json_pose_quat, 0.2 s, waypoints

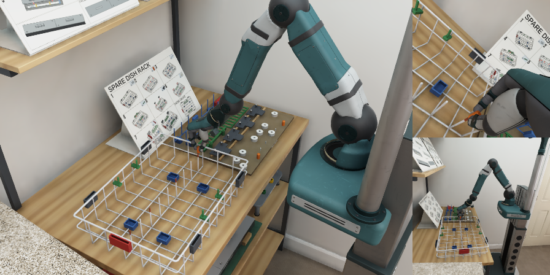R 536 56 118, 0 0 -100, 100 8 0, 0, tips 15 36 124, 16 57 126, 7 45 63. Base. Camera -190 963 998, 49 -65 -58, -79 -61 0
{"arm": {"position": [0.536, 0.056, 0.118], "rotation": [0.001, 0.677, 0.736, 0.001], "gripper": 0.000, "thumb": [0.015, 0.036, 0.124], "index": [0.016, 0.057, 0.126], "middle": [0.007, 0.045, 0.063]}, "base": [0.000, 0.000, 0.000]}

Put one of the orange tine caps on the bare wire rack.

{"arm": {"position": [0.537, 0.057, 0.117], "rotation": [0.001, 0.680, 0.733, 0.005], "gripper": 0.001, "thumb": [0.016, 0.045, 0.121], "index": [0.017, 0.048, 0.123]}}
